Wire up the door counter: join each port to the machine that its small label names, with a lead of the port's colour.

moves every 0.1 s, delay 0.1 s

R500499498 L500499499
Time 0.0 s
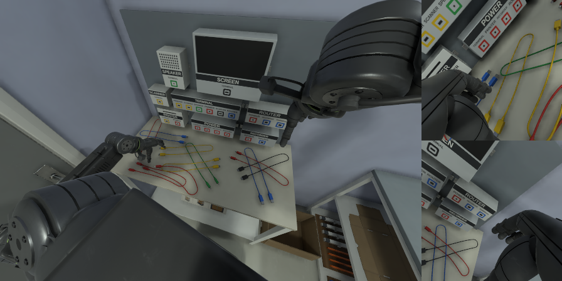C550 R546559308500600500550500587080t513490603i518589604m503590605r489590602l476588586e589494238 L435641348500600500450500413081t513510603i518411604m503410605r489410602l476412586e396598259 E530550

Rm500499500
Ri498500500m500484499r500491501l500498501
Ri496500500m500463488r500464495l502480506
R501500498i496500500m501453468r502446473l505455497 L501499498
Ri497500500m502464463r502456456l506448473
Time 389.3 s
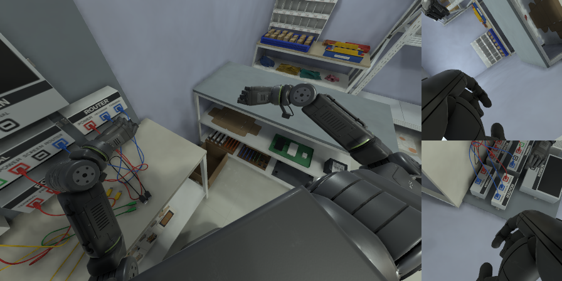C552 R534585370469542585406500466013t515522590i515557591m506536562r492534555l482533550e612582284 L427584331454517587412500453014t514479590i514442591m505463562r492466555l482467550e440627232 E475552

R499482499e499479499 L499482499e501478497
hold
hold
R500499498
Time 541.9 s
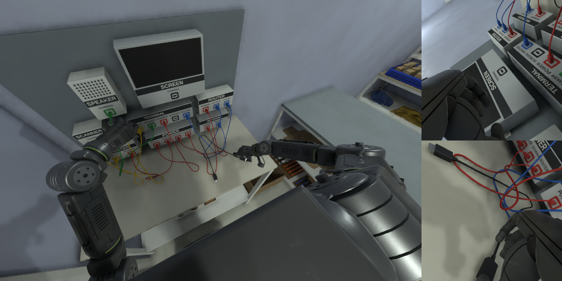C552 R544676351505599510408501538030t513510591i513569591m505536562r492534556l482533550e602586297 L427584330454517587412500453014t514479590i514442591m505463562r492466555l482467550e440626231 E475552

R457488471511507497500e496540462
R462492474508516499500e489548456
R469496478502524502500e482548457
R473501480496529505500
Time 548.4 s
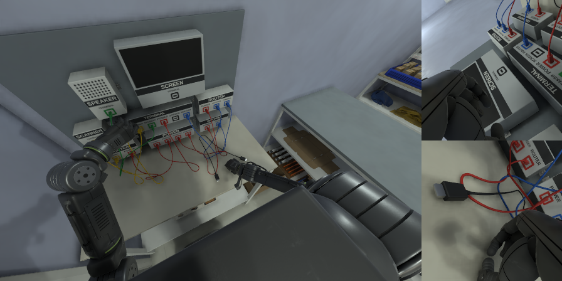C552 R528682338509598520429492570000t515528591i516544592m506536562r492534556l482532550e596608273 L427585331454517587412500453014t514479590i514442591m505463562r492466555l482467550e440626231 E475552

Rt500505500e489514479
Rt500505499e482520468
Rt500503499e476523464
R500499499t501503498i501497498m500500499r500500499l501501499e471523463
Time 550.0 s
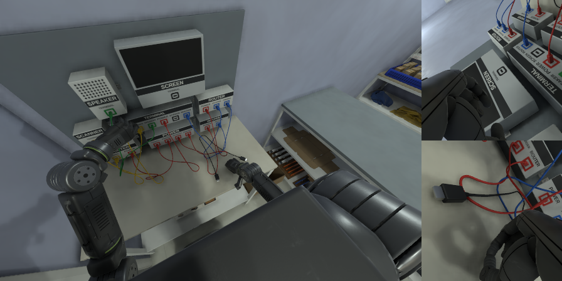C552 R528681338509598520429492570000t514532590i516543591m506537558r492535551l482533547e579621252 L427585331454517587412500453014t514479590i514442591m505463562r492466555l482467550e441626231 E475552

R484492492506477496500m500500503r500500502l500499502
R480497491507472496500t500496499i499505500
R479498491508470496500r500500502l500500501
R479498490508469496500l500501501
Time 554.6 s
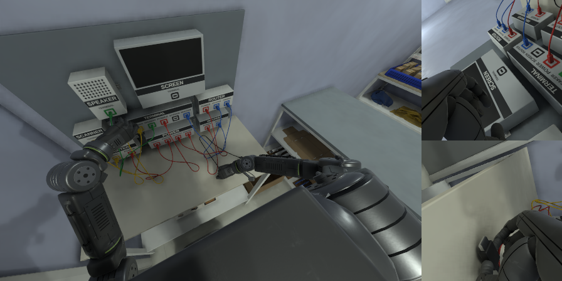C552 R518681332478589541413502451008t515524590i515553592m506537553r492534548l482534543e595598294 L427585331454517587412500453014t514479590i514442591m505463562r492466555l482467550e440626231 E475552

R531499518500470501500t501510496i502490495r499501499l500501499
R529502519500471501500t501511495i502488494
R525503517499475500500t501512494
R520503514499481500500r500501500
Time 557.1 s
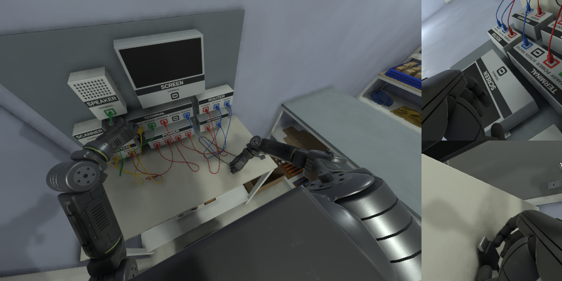C552 R532682342460588524448500414016t514519591i514559592m505536561r492534552l482533547e588599300 L427585330454517587412500453014t514479590i514442591m505463562r492466555l482467550e440626231 E475552

R498484498500502499500r500500502
R496479497498507498500r500500502l500500501
R492482494495515497500l500500501
R488489492493523495500l500500501e513489497
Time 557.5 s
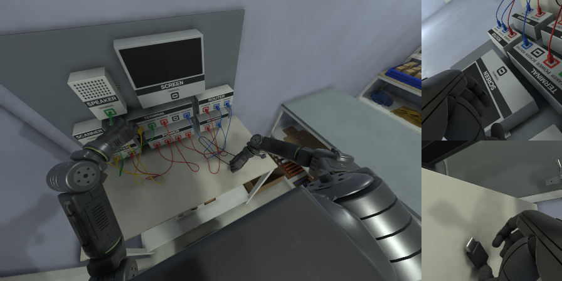C552 R532677342463589525444500417016t514519591i514559592m505536562r492534555l482533548e591597300 L427585330454517587412500453014t514479590i514442591m505463562r492466555l482467550e440626231 E475552

R485493491492528494500l500500501e512489498
R483494490491529494500
R483493490491530494500
R485494491491531494500l501500501
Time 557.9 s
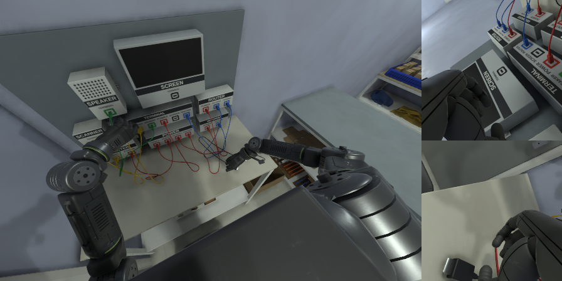C552 R527675339478594526420498440016t514519591i514559592m505536562r492534555l482533549e596593299 L427585331454517587412500453014t514479590i514442591m505463562r492466555l482467550e440626231 E475552

R486494493493531494500
R490494495495532495500
R494494498497532497500
R499495501500532499500
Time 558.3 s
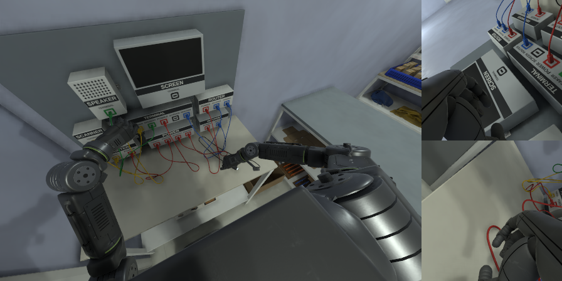C552 R524673337495597524403501474016t514519591i514559592m505536562r492534555l482533550e598590299 L427585331454517587412500453014t514479590i514442591m505463562r492466555l482467550e440626231 E475552

R503495504503532500500
R504495505505532500500
R505495506505532500500
R506495508505533499500
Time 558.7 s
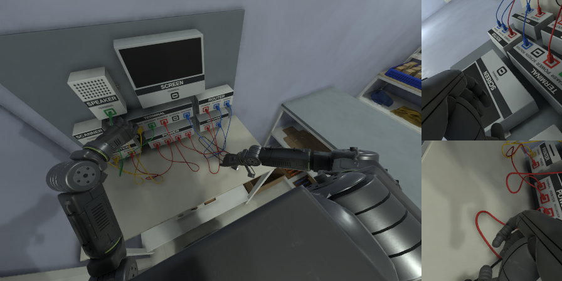C552 R525672339505596526401502512016t514519591i514559592m505536562r492534555l482533550e601590295 L427585331454517587412500453014t514479590i514442591m505463562r492466555l482467550e440626231 E475552

R507496509505534499500
R508497508505534500500
R509499505503533503500
R509500503501532506500
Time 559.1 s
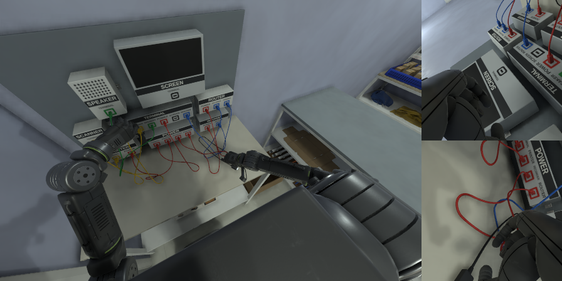C552 R527670342515595527413500550016t514519591i514559592m505536562r492534555l482533550e600600284 L427585331454517587412500453014t514479590i514442591m505463562r492466555l482467550e440626231 E475552

R509502500499532509500
R509503498498531511500
R509504497498530513500
R509505496497530513500
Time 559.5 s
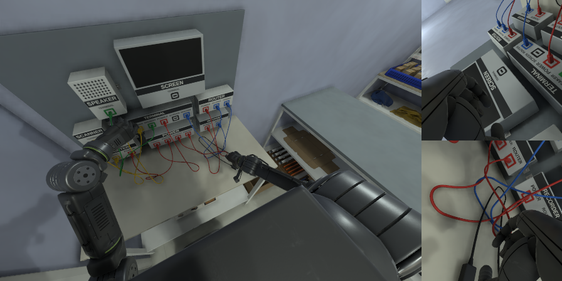C552 R530671342512597520438492578016t514519591i514559592m505536562r492534555l482533550e596609271 L427585331454517587412500453014t514479590i514442591m505463562r492466555l482467550e440626231 E475552

R509505496497530514500
R508505496497530514500
R508505496497530514500
R507505495497529514500
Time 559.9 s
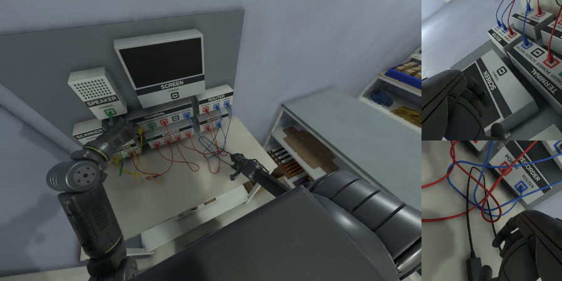C552 R533673341501599514472487595016t514519591i514559592m505536562r492534555l482533550e588616259 L427585331454517587412500453014t514479590i514442591m505463562r492466555l482467550e440626232 E475552

R508505495497529514500
R508504495497529514500
R508504496497529513500
R507505496497529513500e473508484
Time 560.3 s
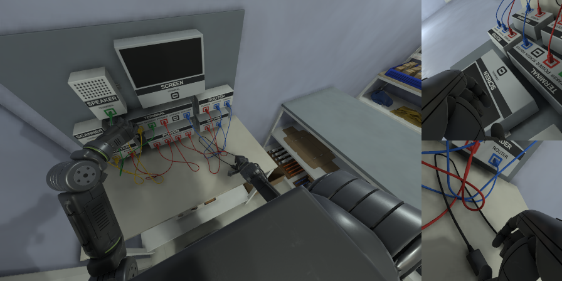C552 R535674340488599512509489599016t514519591i514559592m505536562r492534555l482533550e578621248 L427585331454517587412500453014t514479590i514442591m505463562r492466555l482467550e440626232 E475552

R507505496497529513500e484504491
R507504496498527512500e494501497
R506503496498522511500e498500499
R504502497499515507500e500500500
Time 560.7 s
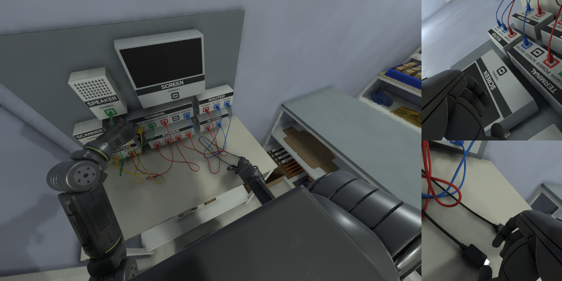C552 R537676339477596514543497590016t514519591i514559592m505536562r492534555l482533550e571624244 L427585331454517587412500453014t514479590i514442591m505463562r492466555l482467550e441626232 E475552

R502501498499508504500e501500501
hold
hold
hold
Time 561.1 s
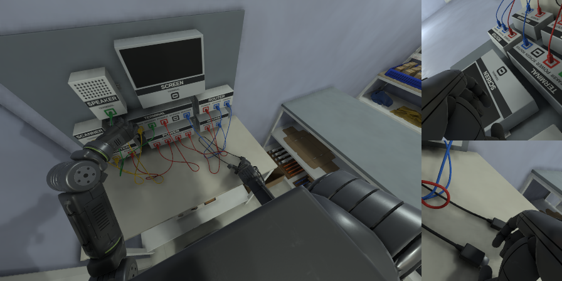C552 R538677339473595516552500585016t514519591i514559592m505536562r492534555l482533550e571624244 L427585331454517587412500453014t514479590i514442591m505463562r492466555l482467550e441626231 E475552

R492502505
R485506510e492505515
R482509511e494505518
R487511508e498503516
R493511503e499501509
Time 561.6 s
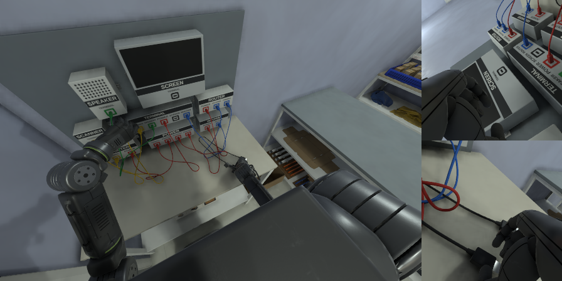C552 R534678342473595516552500586016t514519591i514559592m505536562r492534555l482533550e569625248 L427585331454517587412500453014t514479590i514442591m505463562r492466555l482467550e440626232 E475552

R498510501501500500500
R500506499
hold
R500500499
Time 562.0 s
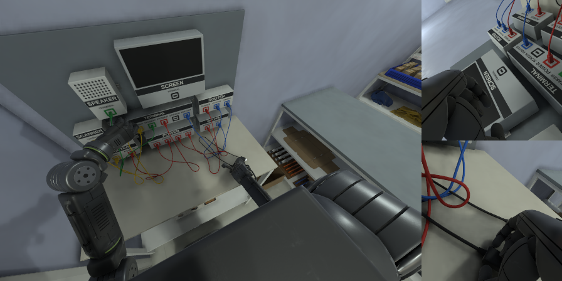C552 R532682343474595516552500586016t514519591i514559592m505536562r492534555l482533550e568625250 L427585331454517587412500453014t514479590i514442591m505463562r492466555l482467550e441626231 E475552

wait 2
Rt500503500i500497500
Rt501505500i501494500
hold
Ri501494500
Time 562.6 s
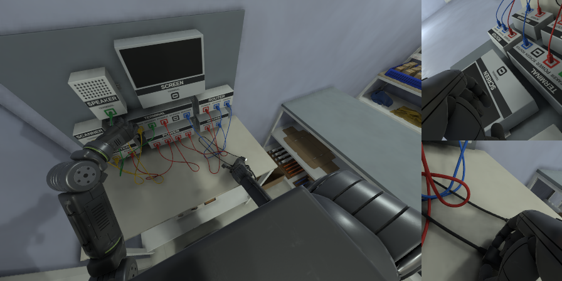C552 R532682343474595516552500586013t514521591i514557592m505536562r492534555l482533550e568625250 L427585331454517587412500453014t514479590i514442591m505463562r492466555l482467550e441626231 E475552

Rt500502500i501494500
Rt500502498i501495497
Rt501513493i503486491m500500498r500500498l500500498
Rt503523487i505480484m500500497
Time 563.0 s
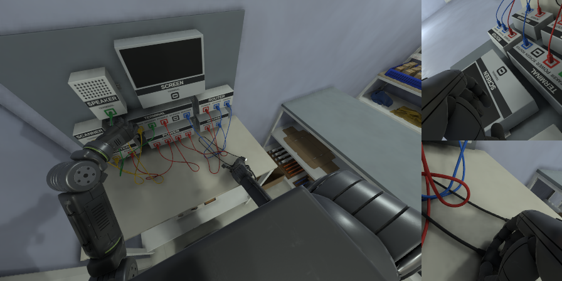C552 R532682343474595516552500586009t514523591i515552592m506536562r492534555l482533550e568625250 L427585331454517587412500453014t514479590i514442591m505463562r492466555l482467550e441626231 E475552

Rt503525485i504478482r500500497
Rt503526484i503475481m500500497l500500498
Rt503527483m500500497r500500498
Rr500500498l501500498
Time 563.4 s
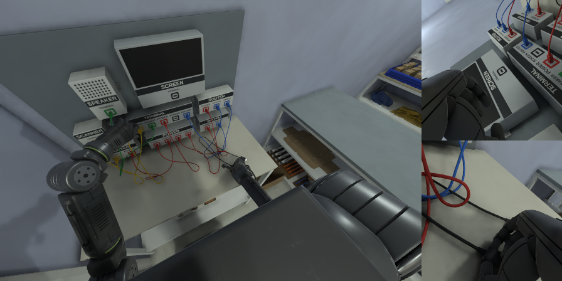C552 R532682343474595516552500586007t515524591i515552592m506536559r492534553l482533548e568625250 L427585331454517587412500453014t514479590i514442591m505463562r492466555l482467550e441626231 E475552

Rm500500497r500500498l501501498
hold
R500499499500499500500t503524484i505475481m500500497r500500498l500500498
R500493499500496499500t502520487i504479485r500500498l500500498
R501487499499492498500t501516491i503483489m500501498r500500498
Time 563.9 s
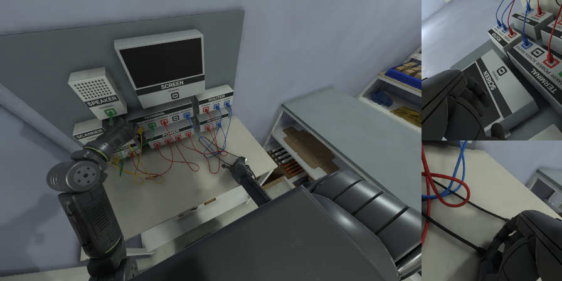C552 R532682343474595516552500586007t515525591i515552592m506536555r492534550l483534545e568625251 L427585331454517587412500453014t514479590i514442591m505463562r492466555l482467550e441626231 E475552

R501488498499485496500t501513493i502485491
R501493497498478494500t501511494i502487493m500501499r499501499l500501499
R501497497498472493500t501510495i500488493
R502499497498470492500t501508496i498489494
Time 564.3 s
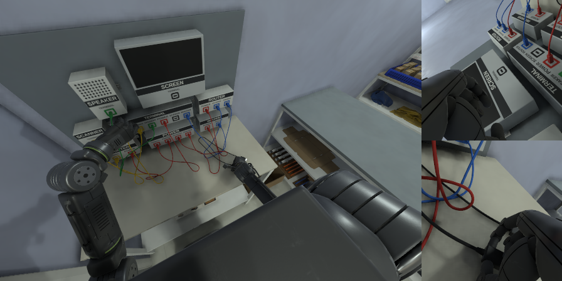C552 R532679342476596511537499593007t515525591i519552593m506537553r492534548l482534543e575623253 L427585331454517587412500453014t514479590i514442591m505463562r492466555l482467550e441626231 E475552

R501499497498469492500i500489494r500501499e539478529
R501499497499469492500t501508496i502490495
R501499497500470491500i502491495r500501499
R501500497501471489500t500507497
